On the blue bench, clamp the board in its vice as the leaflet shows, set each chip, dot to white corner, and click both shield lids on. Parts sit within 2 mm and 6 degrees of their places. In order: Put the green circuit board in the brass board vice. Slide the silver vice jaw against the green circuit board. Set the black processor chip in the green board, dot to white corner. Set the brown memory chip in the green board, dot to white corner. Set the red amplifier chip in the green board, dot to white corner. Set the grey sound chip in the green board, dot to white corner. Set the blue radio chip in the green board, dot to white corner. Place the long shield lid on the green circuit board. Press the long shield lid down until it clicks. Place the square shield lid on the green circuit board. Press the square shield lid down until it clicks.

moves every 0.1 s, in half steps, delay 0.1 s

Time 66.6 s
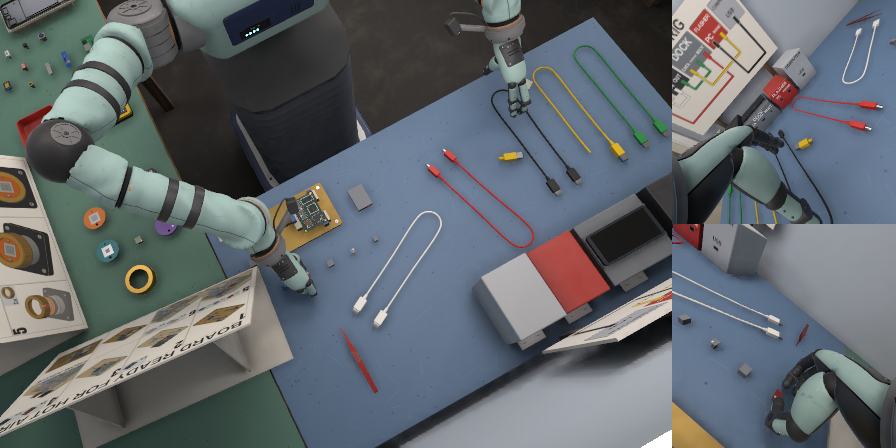C573 R462749298513598513548505412007t515525591i515554591m506537562e383665330 L555725381499600501453499588081t513510603i518411604m503410605e567682473

hold
hold
Rt500503500i500497500
Rt500505500i501495500
hold
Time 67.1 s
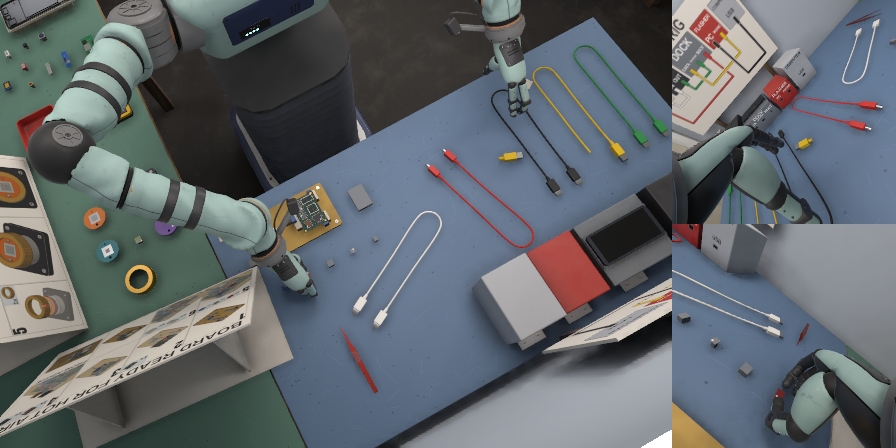C573 R462749298513598513548505412006t515526591i515553592m506537562e384665330 L555725381499600501452499588081t513510603i518411604m503410605e567682473

Ri501495500
Rt500498500i500499500
Rt500500499i500498499m500500499
Rm500500497
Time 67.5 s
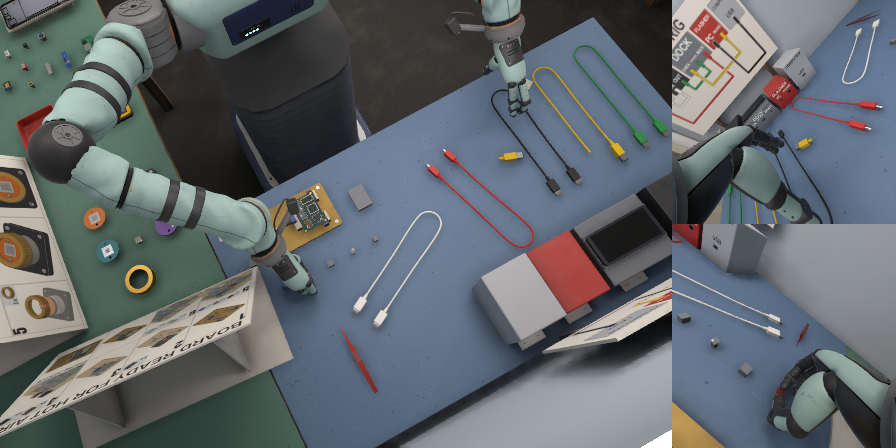C573 R462749298513598513548505412001t514529591i516549592m505537562e384665330 L555725381499600501452499588081t513510603i518411604m503410605e567682473

Rt500502499i500497499
Rm500500497
Rm500500498
Rm500500498
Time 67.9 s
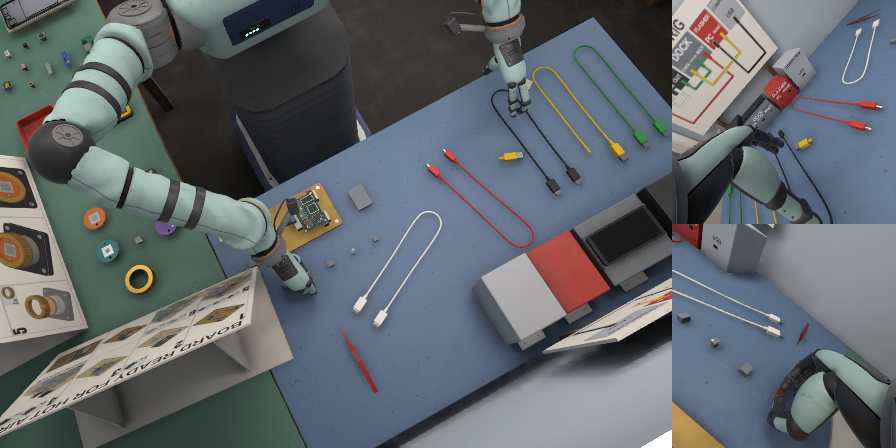C573 R462749298513598513548505412002t514528591i515548592m506537559e384665330 L555725381499600501453499588081t513510603i518411604m503410605e567682473

hold
hold
R498496500
R496492502
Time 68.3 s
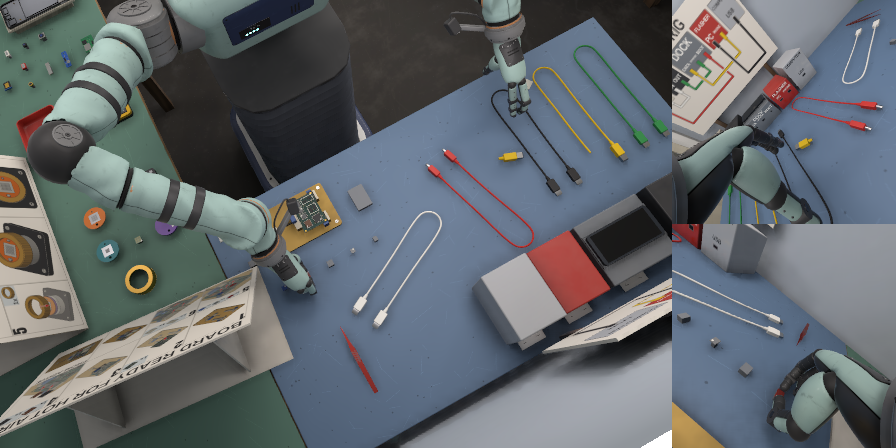C573 R462749298513598513548505412002t514528591i515548592m506537558e384665330 L555725381499600501452499588081t513510603i518411604m503410605e567682473

R496486502
R496482502500502500500
R498478500500508500500
R498474502500512500500
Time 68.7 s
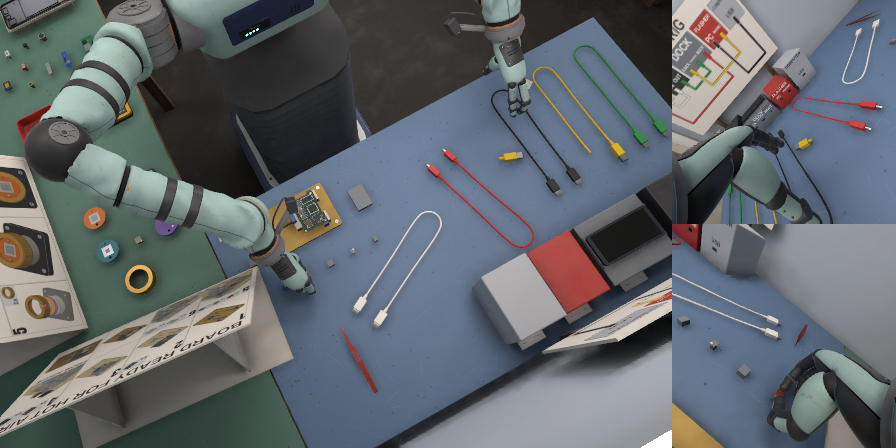C573 R461747298513598513547505412002t514528591i515548592m506537558e383664331 L555725381499600501453499588081t513510603i518411604m503410605e567682473

R498474504500520500500
R496474504500530500500
R497480506500534500500
R499484510500536500500
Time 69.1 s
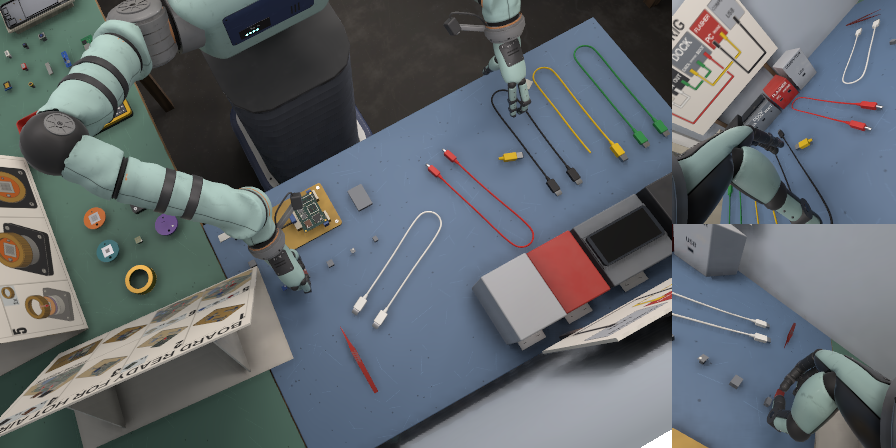C573 R461742299515598511533505406002t514528591i515548592m506537558e384661332 L555725381499600501452499588081t513510603i518411604m503410605e567682473

R499490512500538500500e533484505
R497494512498538500500
R497496514498536500500
R498496516500536500500
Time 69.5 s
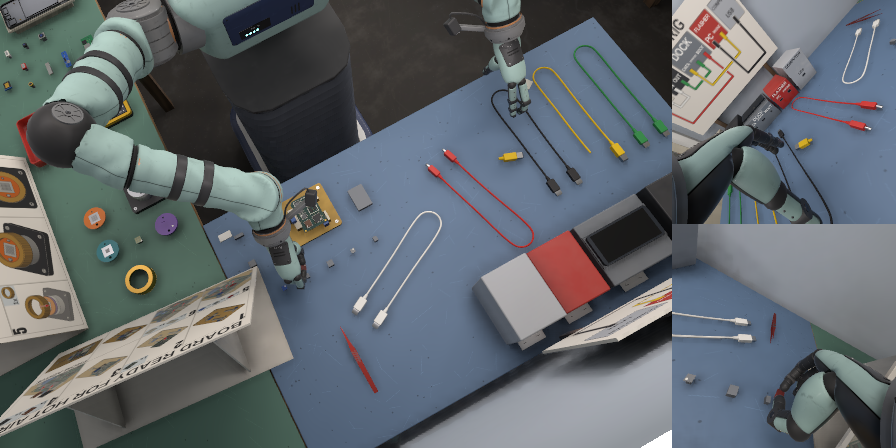C573 R461741301517598506505505400002t514528591i515548592m506537558e389658333 L555725381499600501452499588081t513510603i518411604m503410605e567682473

R496498518500538500500
R496498520500538500500
R496498522500536500500
R496498520500536498500
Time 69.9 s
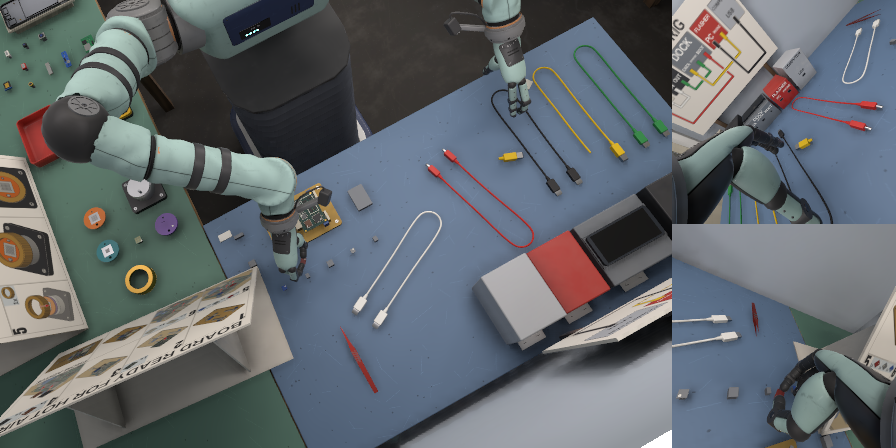C573 R460740305519598500476505403002t514528591i515548592m506537558e396656334 L555725381499600501452499588081t513510603i518411604m503410605e567682473

R496498520500538498500
R494498523500538500500
R494496523500536500500
R496496522500536500500
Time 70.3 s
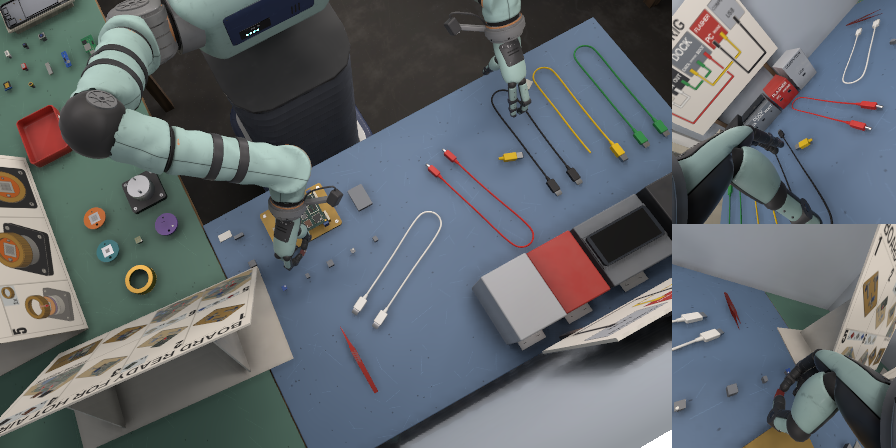C573 R460741309519598494449505414002t514528591i515548592m506537558e402655335 L555725381499600501452499588081t513510603i518411604m503410605e567682473

R496498522500538500500
R494498521500538500500
R494498521498536500500
R496496520498536500500
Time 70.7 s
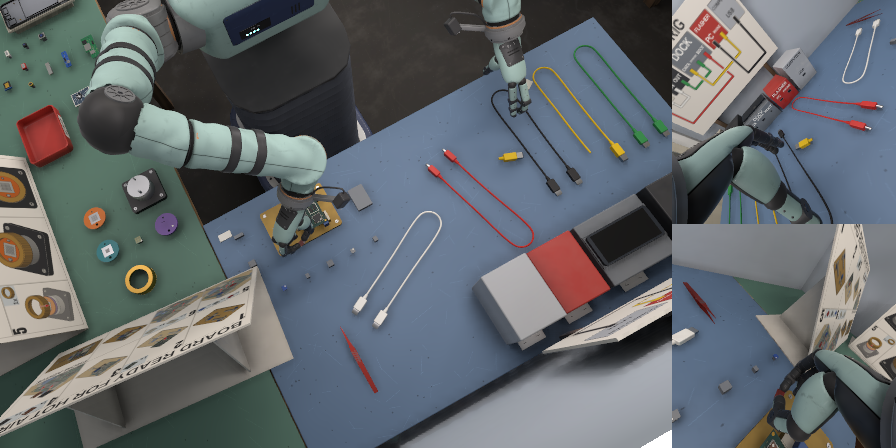C573 R459740314517598489427505432002t514528591i515548592m506537558e408655337 L555725381499600501452499588081t513510603i518411604m503410605e567682473

R496498522500538500500
R496498522500538498500
R494498521500536498500
R496498520500536500500
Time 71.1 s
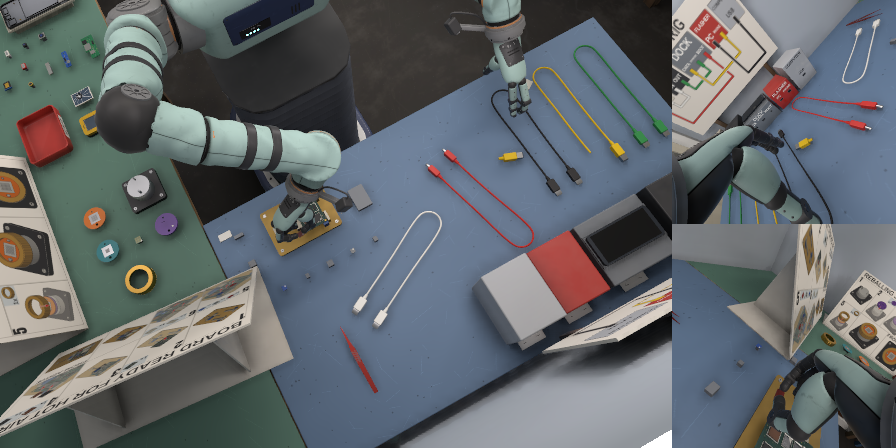C573 R459740318514598483411505456002t514528591i515548592m506537558e413656337 L555725381499600501452499588081t513510603i518411604m503410605e567682473

R496498520500536500500
R496498520498538500500
R496498520498538500500
R496496520500536500500
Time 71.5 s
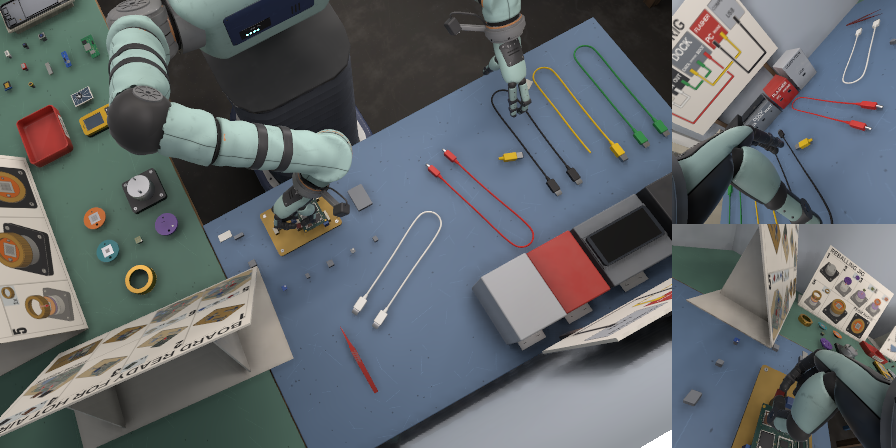C573 R458740323508597479402505483002t514528591i515548592m506537558e417658337 L555725381499600501453499588081t513510603i518411604m503410605e567682473

R496496520500536500500
R496498520500538500500
R496498520500538500500
R496498520498536500500
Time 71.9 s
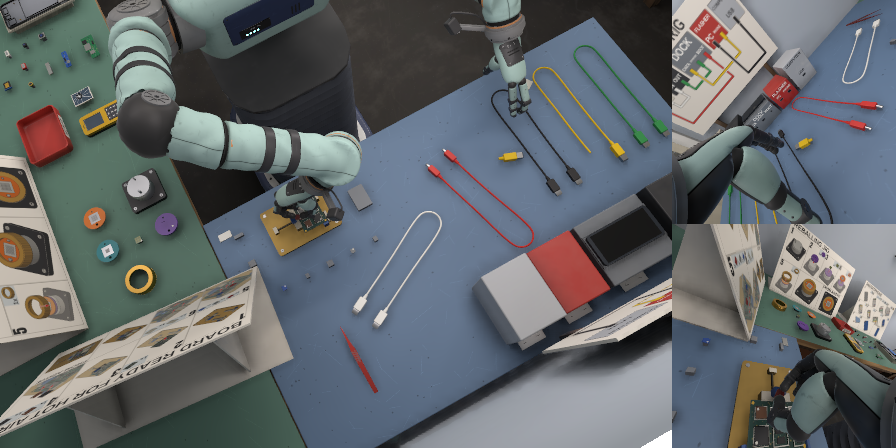C573 R458740327502597477401505512002t514528591i515548592m506537558e419661337 L555725381499600501453499588081t513510603i518411604m503410605e567682473

R496498520498536500500
R496498520500538500500
R496498516500538500500
R495500513500536500500
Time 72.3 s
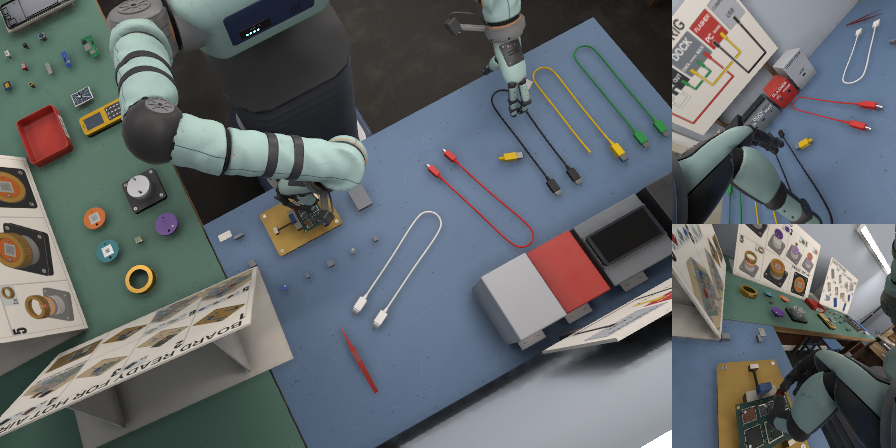C573 R458740332495597477408505539002t514528591i515548592m506537558e419663336 L555725381499600501453499588081t513510603i518411604m503410605e567682473

R497498512500536500500
R497498512500538500500
R497500510500538500500
R497502508500538500500
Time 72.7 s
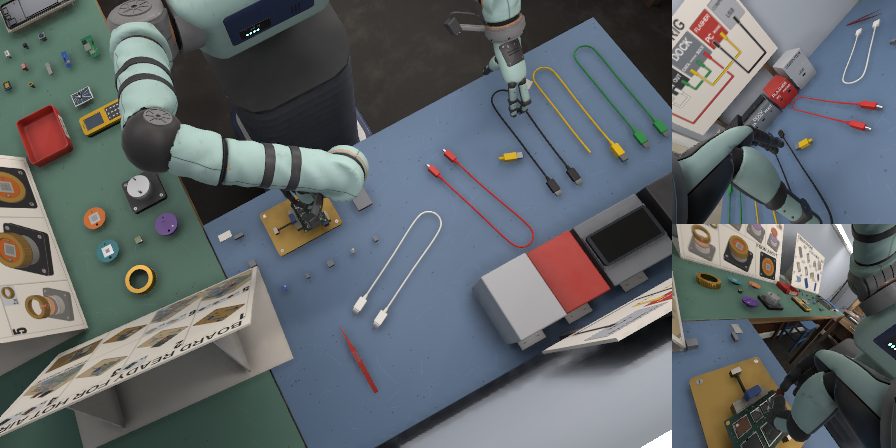C573 R458741334488597479423505564002t514528591i515548592m506537558e417667333 L555725381499600501453499588081t513510603i518411604m503410605e567682473

R497508506500538500500
R496512504500536498500
R498514502500532498500
R498514502500528500500
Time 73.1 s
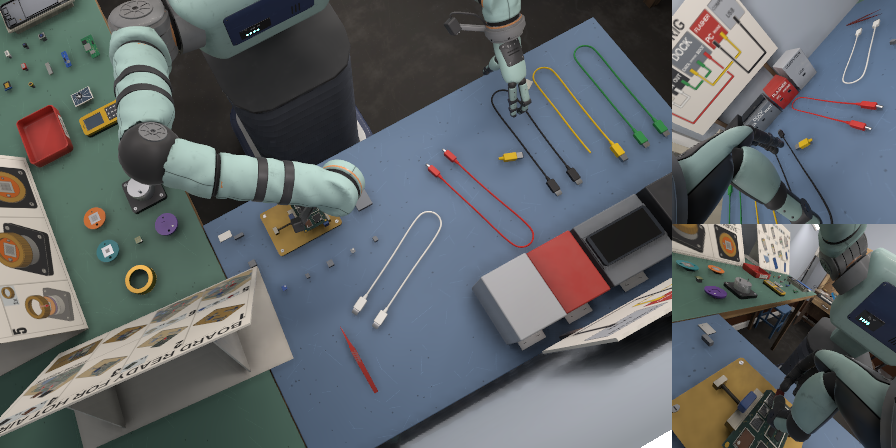C573 R457743335483597483444505583002t514528591i515548592m506537558e414671331 L555725381499600501453499588081t513510603i518411604m503410605e567682473

R498510500500520500500
R496506500500512500500
hold
hold
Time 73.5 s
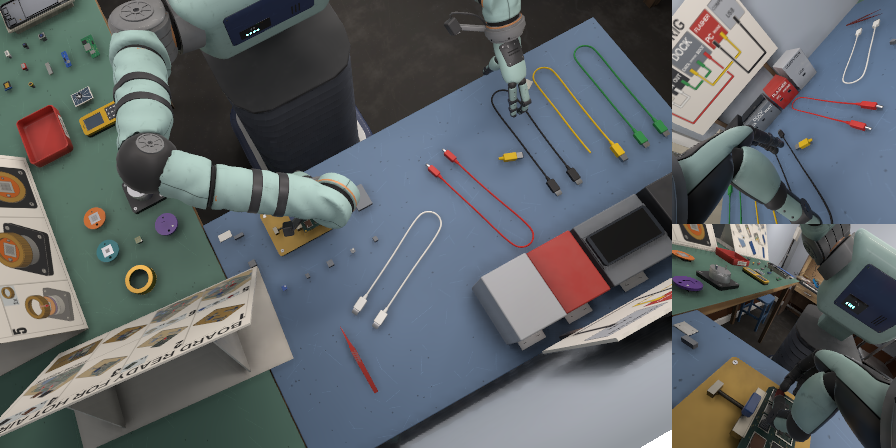C573 R457745335480597486459505591002t514528591i515548592m506537558e412675329 L555725381499600501453499588081t513510603i518411604m503410605e567682473

hold
R498498502
R500500502
R500502500
R498502500500502498500
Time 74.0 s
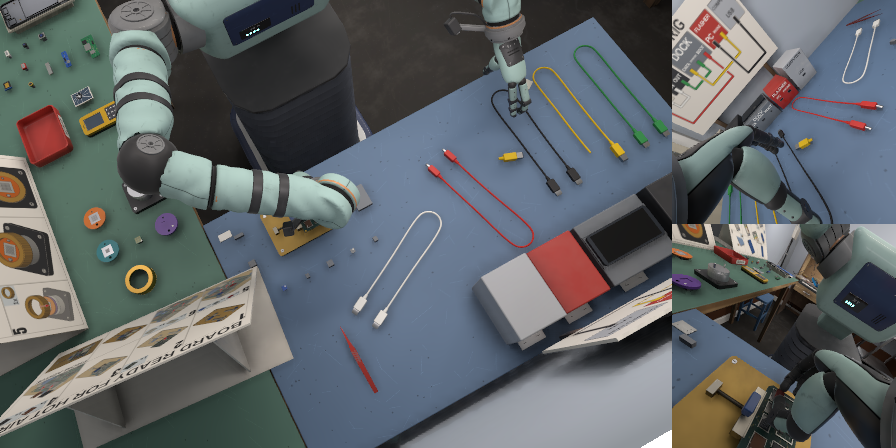C573 R458746335480597486459505591002t514528591i515548592m506537558e412675329 L555725381499600501452499588081t513510603i518411604m503410605e567682473

hold
R496498500500500500500
hold
hold
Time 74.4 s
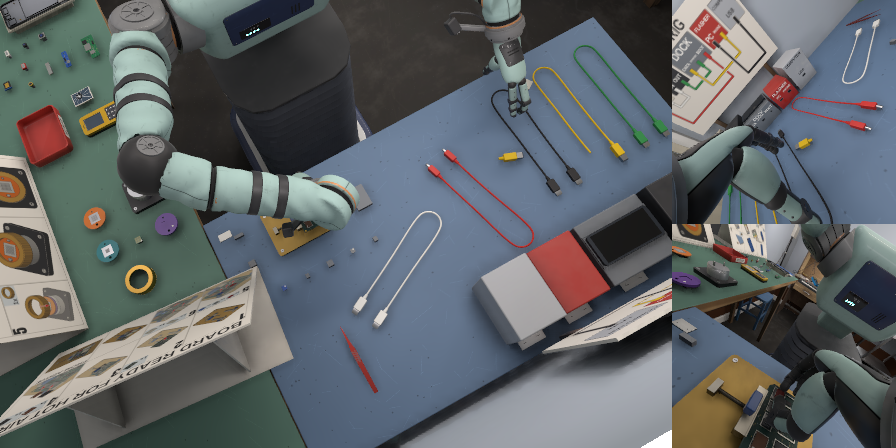C573 R458746335480597486459505591002t514528591i515548592m506537558e412676329 L555725381499600501453499588081t513510603i518411604m503410605e567682473

Rt501502499i500499499
Rt500501500i500499500
Rt500499500i500501500
Rt500498500
Rt500497500i500503500
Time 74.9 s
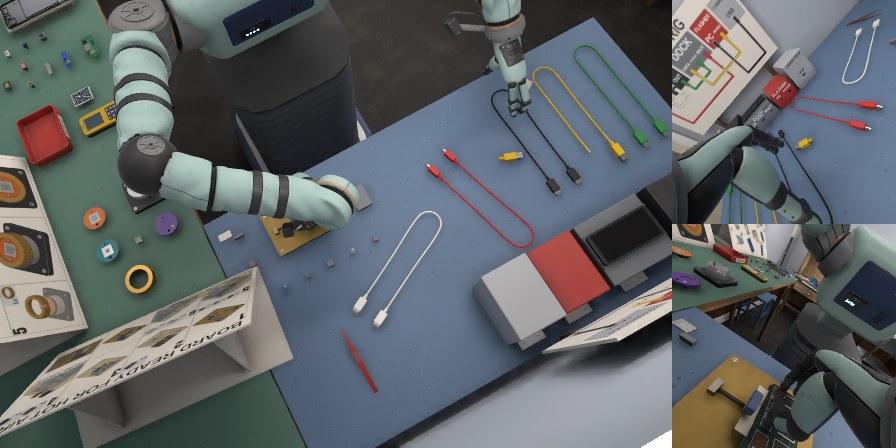C573 R458746335480597486459505591002t514528591i515548592m506537558e412676329 L555725381499600501452499588081t513510603i518411604m503410605e567682473

Rt500497500i499505500m500500501
Rm500500502
Rt501500500m500500503
Rt500501500m500500503
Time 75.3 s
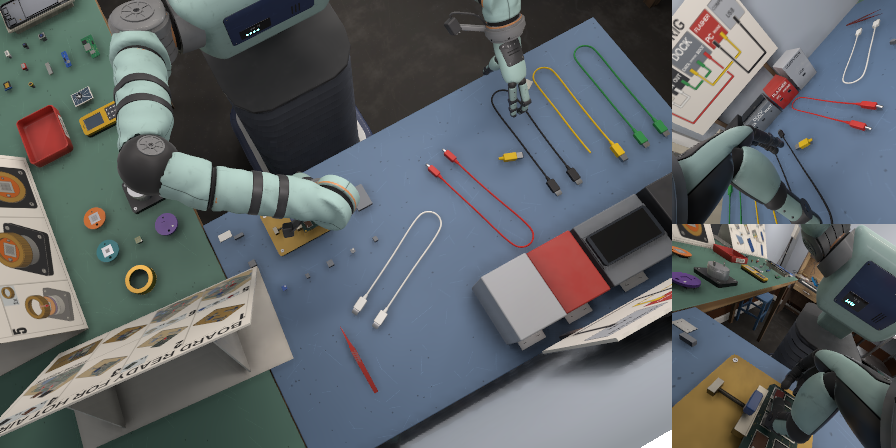C573 R458746335480597486459505591007t514525591i515552592m506537558e412676329 L555725381499600501453499588081t513510603i518411604m503410605e567682473

Rm500500503
hold
R498494502
R498490502
R498484500
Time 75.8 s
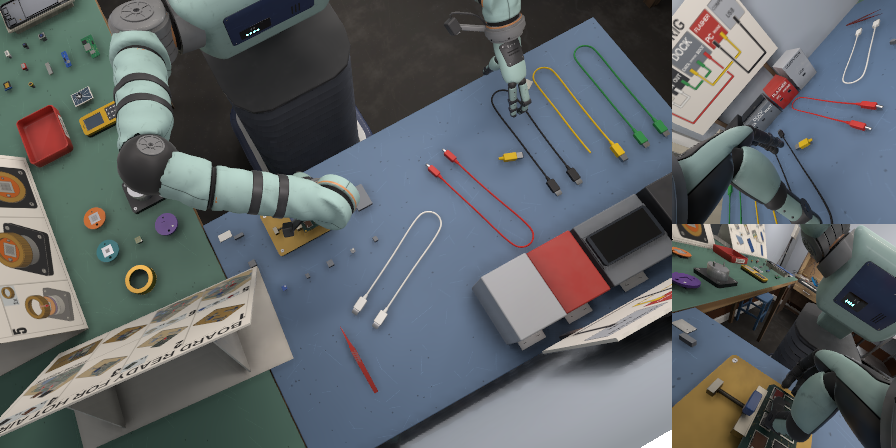C573 R458746335480597486459505591007t514526591i515554592m506536562e412676329 L555725381499600501453499588081t513510603i518411604m503410605e567682473

R498480500
R500478498502500496500
R504478496503500494500
R505486493503500492500
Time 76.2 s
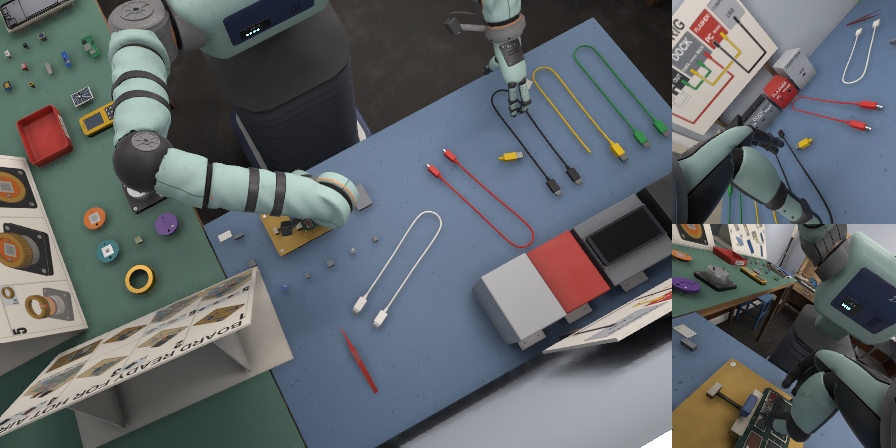C573 R458742335482597487459505591006t514526591i515554592m506536562e411674329 L555725381499600501453499588081t513510603i518411604m503410605e567682473

R505494493503500492500
hold
R498498500
hold
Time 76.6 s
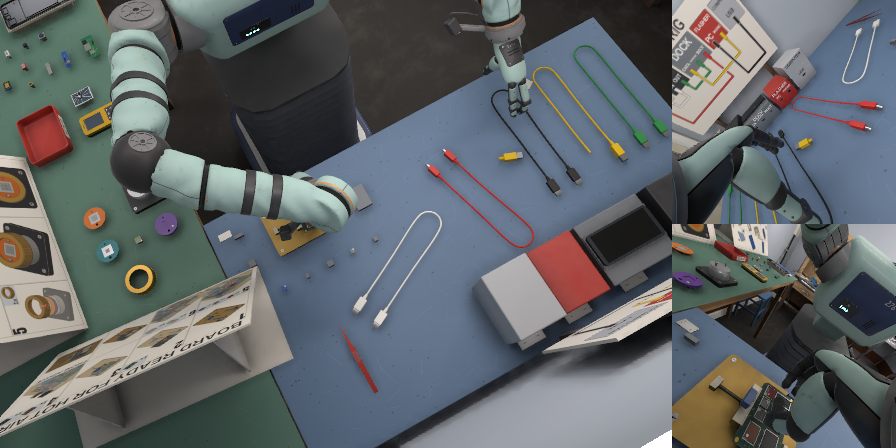C573 R460741334486598488460505591006t514526591i515554592m506536562e410673329 L555725381499600501453499588081t513510603i518411604m503410605e567682473

hold
R498496504497494492500t500504500i500495500
R499498506493490487500
R497502508493488487500i501495500
R499508508495490488500t500503500i501495500
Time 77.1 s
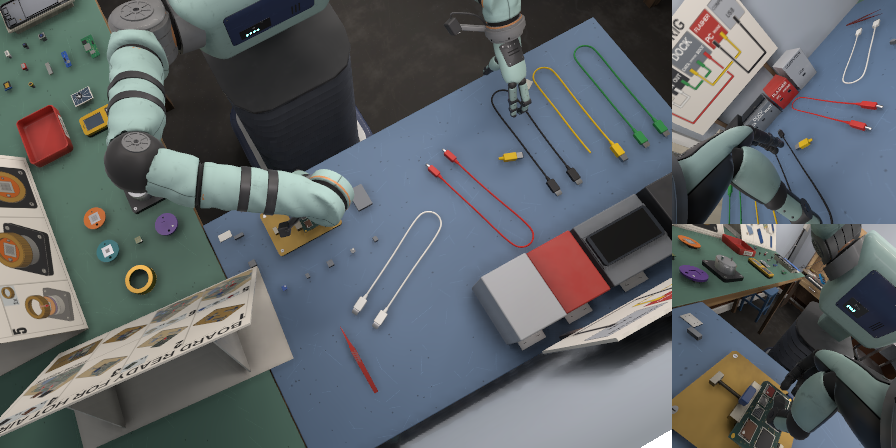C573 R460741334493599485456511589002t514529591i515550592m506536562e408673329 L555725381499600501453499588081t513510603i518411604m503410605e567682473

R498512504497494492500i501495500
R498512502t500503500i500495500
R498512500t500503499i500496499
R498510500t500504499
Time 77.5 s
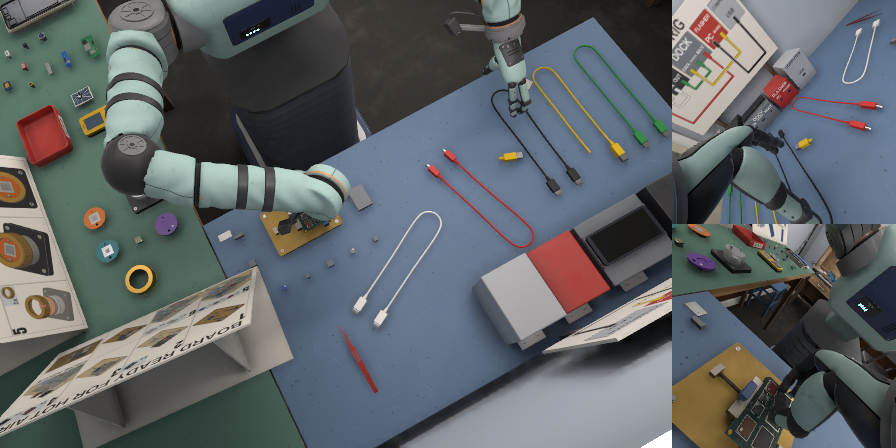C573 R460744335498598483452514587000t514531591i516544592m506536562e407674328 L555725381499600501452499588081t513510603i518411604m503410605e567682473

R498506500t500504500
R496502500t500504500
Rt500500499i500498499
R494498499t501503498i501495498m500500498
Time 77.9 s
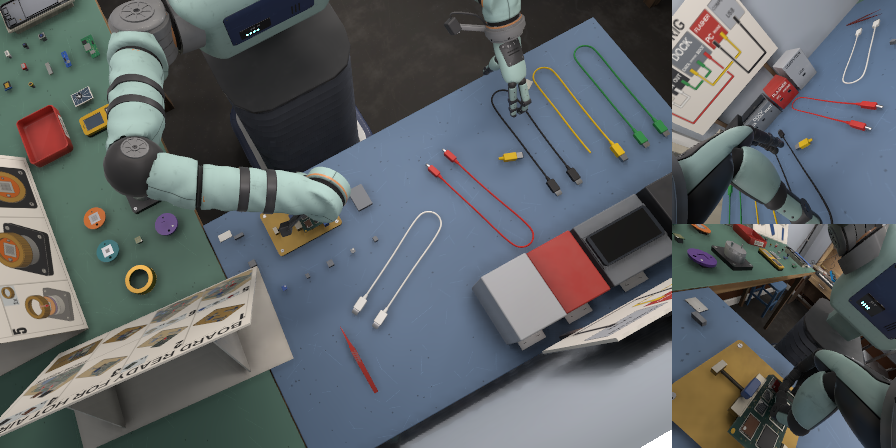C573 R460746335498598483453514587000t514534591i516543592m506536562e407675328 L555725381499600501453499588081t513510603i518411604m503410605e567682473

R492498499t501505496i501493496m500500497
R492498499t501506497
R492498499m500500497
Rt501506497m500500497
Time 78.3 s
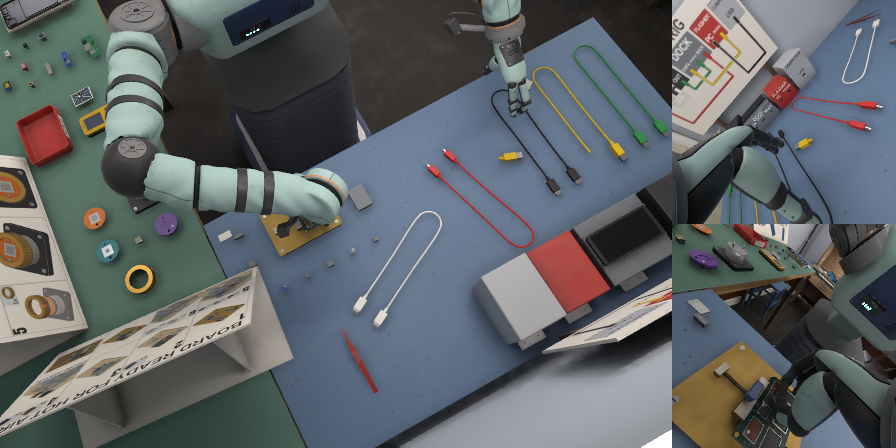C573 R459746334498598483453514587000t514534590i517542591m506537559e406675328 L555725381499600501453499588081t513510603i518411604m503410605e567682473

R494496501
R494496501m500500497
hold
R496498500m500500497
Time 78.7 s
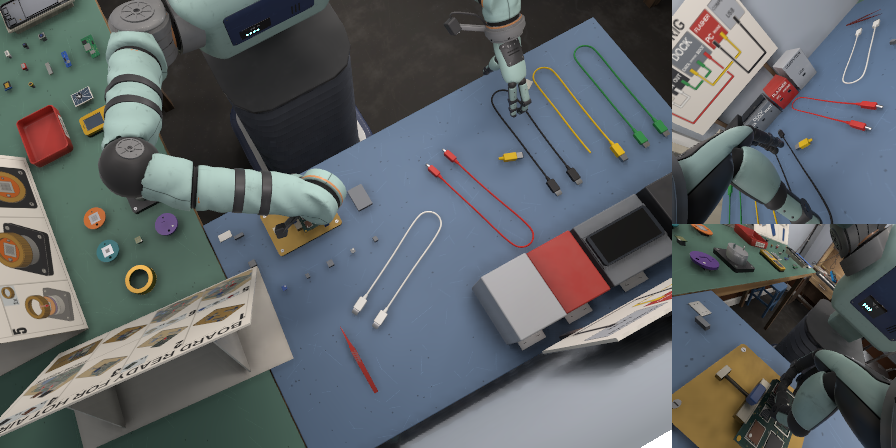C573 R459746334498598483453514587000t514534590i518542591m506537556e405675328 L555725381499600501453499588081t513510603i518411604m503410605e567682473

hold
Rm500501498
hold
R498492502
R498488502
R498484502
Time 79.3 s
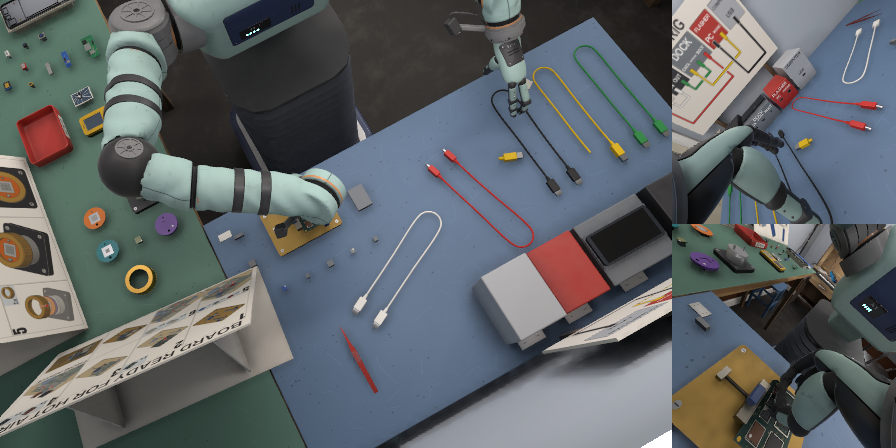C573 R459745334498598483453514587000t514534590i518542591m506538553e405675328 L555725381499600501453499588081t513510603i518411604m503410605e567682473

R498482500
R500482500503500506500
R502482500505502510500
R504488500505502514500
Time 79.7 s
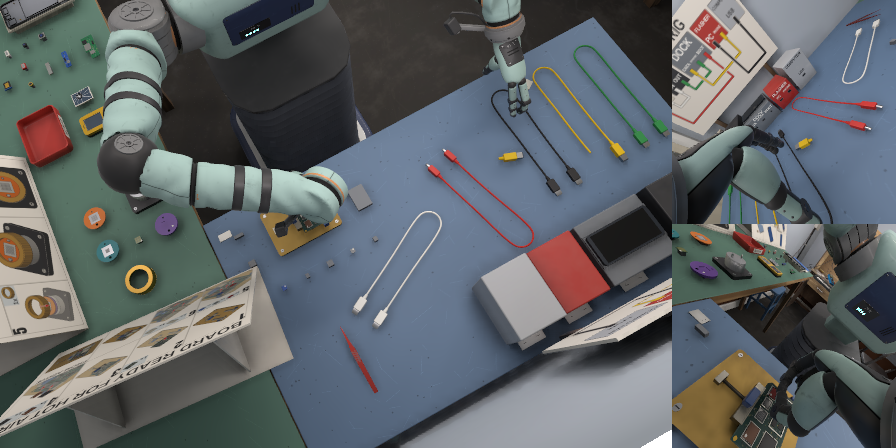C573 R459742334495599484452512587000t514534590i518542591m506538553e406673328 L555725381499600501452499588081t513510603i518411604m503410605e567682473

R504494500505500514500
R502496500505500508500
hold
hold
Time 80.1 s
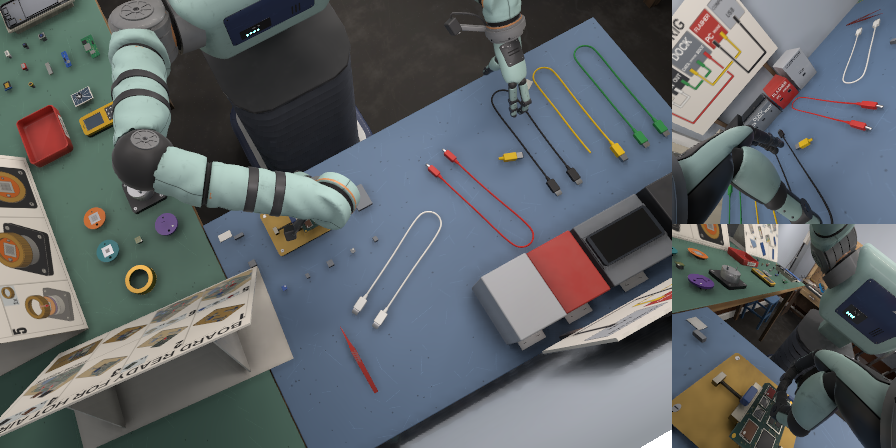C573 R460741334487598488452504588000t514534590i518542591m506538553e411673329 L555725381499600501453499588081t513510603i518411604m503410605e567682473

R496500504495500494500
R499500508493498487500
R499502508493498485500
R498506504495500486500
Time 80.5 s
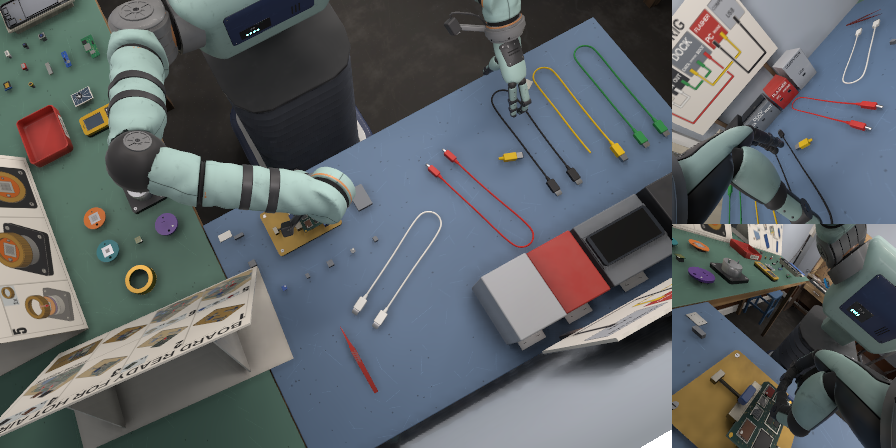C573 R460741335494599484452511587000t514534590i518542591m506538553e409673329 L555725381499600501453499588081t513510603i518411604m503410605e567682473

R498512502
R498514502
R498512502
R498508500
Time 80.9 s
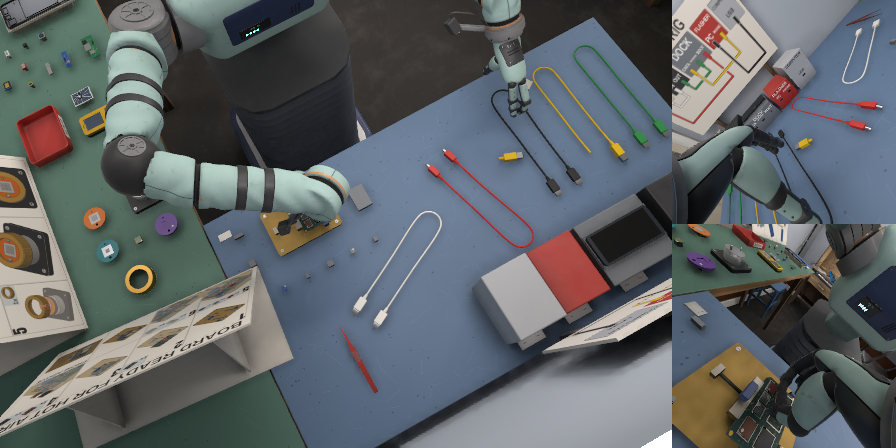C573 R460745335498599483453514587000t514534590i518542591m506538553e406674328 L555725381499600501452499588081t513510603i518411604m503410605e567682473

R496504500
R496502500
R494500501
R494498501
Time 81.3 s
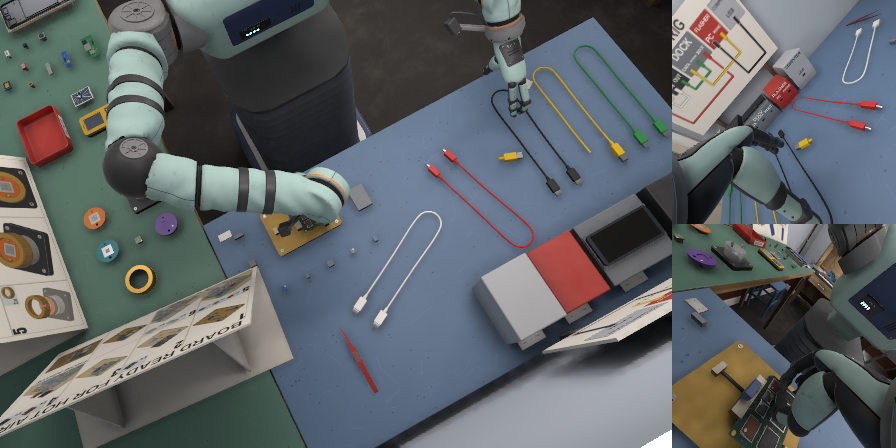C573 R460746335498599483453514587000t514534590i518542591m506538553e407675328 L555725381499600501453499588081t513510603i518411604m503410605e567682473

R494498501
R494498501
R494498499
R494498499
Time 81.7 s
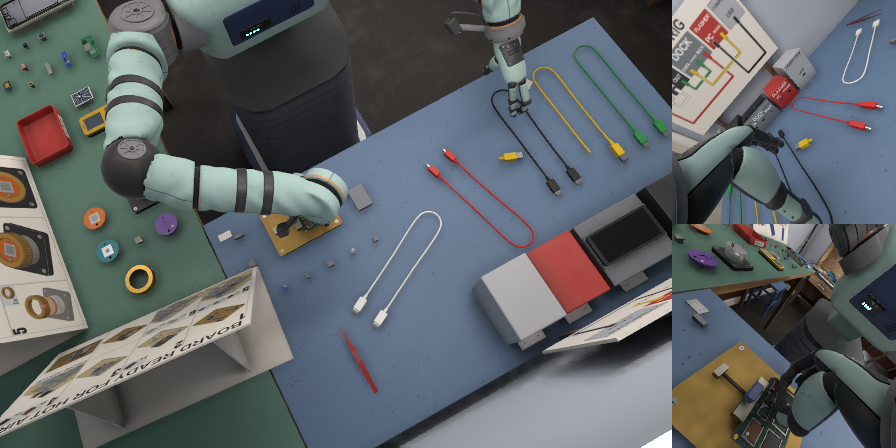C573 R459746335498599483453514587000t514534590i518542591m506538553e406675328 L555725381499600501453499588081t513510603i518411604m503410605e567682473

R494498501
R494498501
R494498501
hold
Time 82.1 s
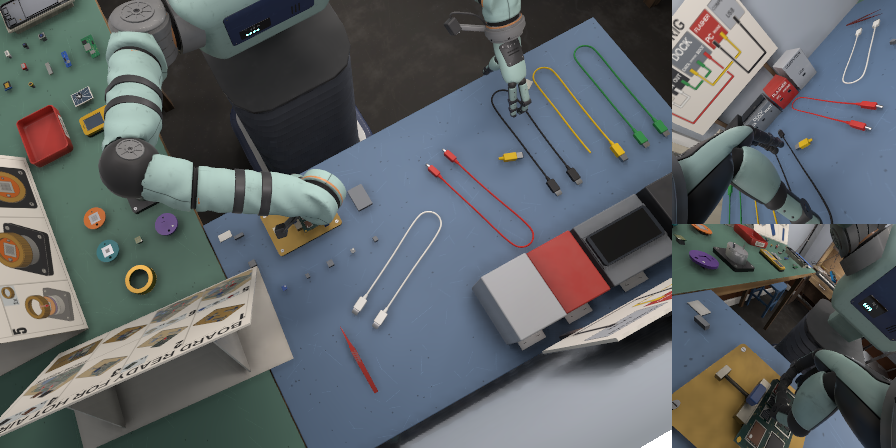C573 R458746334498599483453514587000t514534590i518542591m506538553e405675327 L555725381499600501453499588081t513510603i518411604m503410605e567682473

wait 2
R498492500
R498488500
R498484500
R498480500
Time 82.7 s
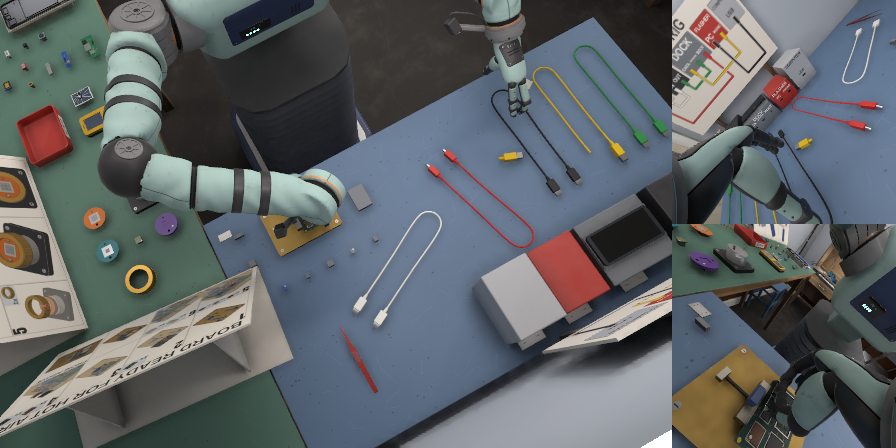C573 R458745334498599483453514587000t514534590i518542591m506538553e405675327 L555725381499600501453499588081t513510603i518411604m503410605e567682473

R500480500500500504500
R502482502505500510500
R504488502507500513500
R504496502505502514500
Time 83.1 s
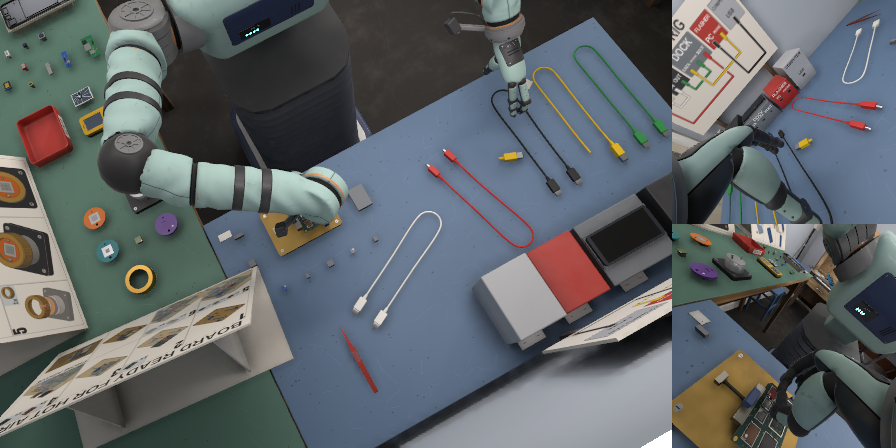C573 R459742334494599485452511587000t514534590i518542591m506538553e407673328 L555725381499600501452499588081t513510603i518411604m503410605e567682473

R500498502503502510500
hold
hold
R498494500
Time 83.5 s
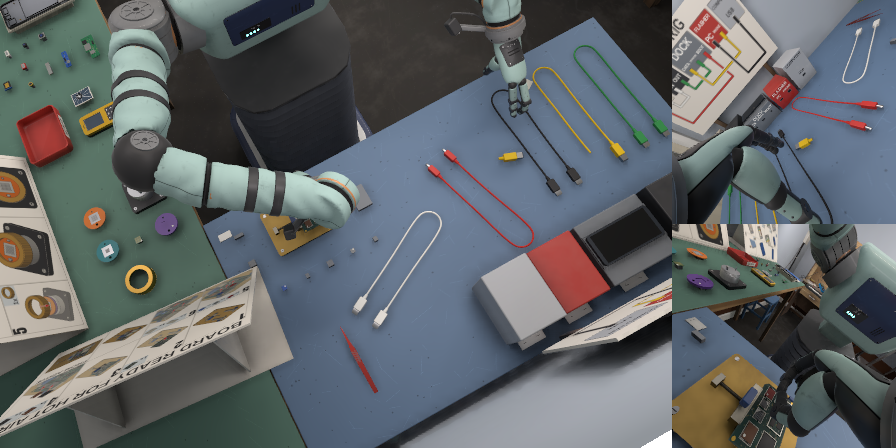C573 R459741334487598488452505588000t514534590i518542591m506538553e411673329 L555725381499600501453499588081t513510603i518411604m503410605e567682473

R498492500500498500500
R500494500500492500500t501502498i499498498m500500502
R502496498500484500500t500495500i498506500m500499506
R505496493500466500500t500491501i498512501m500500507
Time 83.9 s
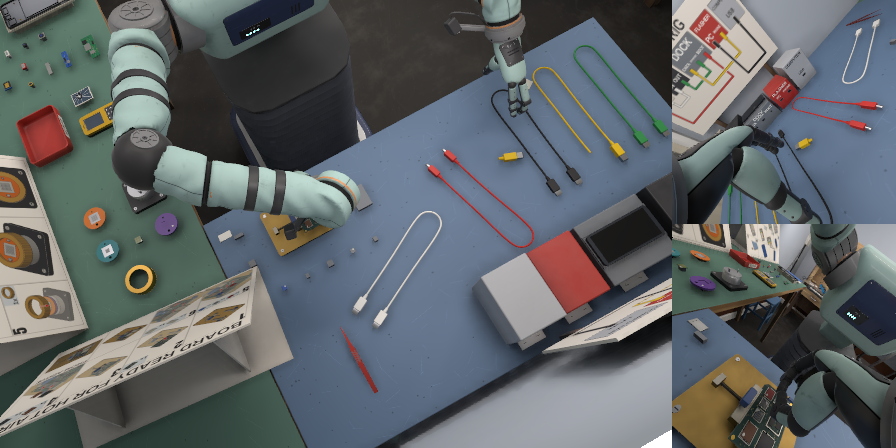C573 R460741334487598487450505586000t514534590i517542591m506538553e412672330 L555725381499600501452499588081t513510603i518411604m503410605e567682473

R511496491500448498500t500491502i498512501
R515496487500432498500t500494501m499500505
R516496482498422500500t500497500
R518496482498418500500
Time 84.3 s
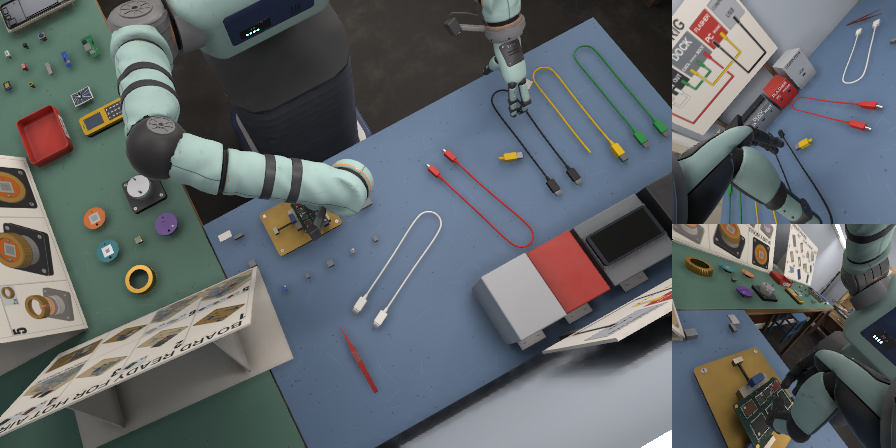C573 R462741331493599484422505562007t514525591i515553592m506537560e419669333 L555725381499600501452499588081t513510603i518411604m503410605e567682473

R518496480500416500500
R516498480500416500500
R514498481498416498500
R516498480498416498500
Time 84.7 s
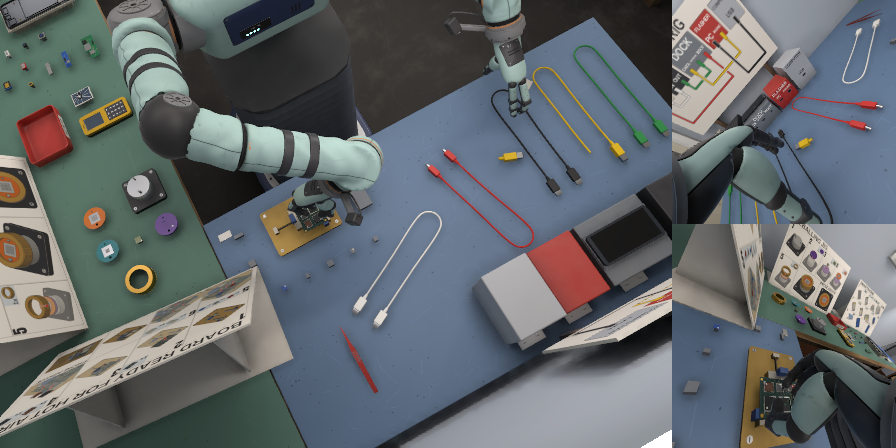C573 R467741327504599483400504504009t514524591i515555592m505537563e425663338 L555725381499600501453499588081t513510603i518411604m503410605e567682473

R516498480500416500500
R516496480500418500500
R518494480500418498500
R518496480500418498500
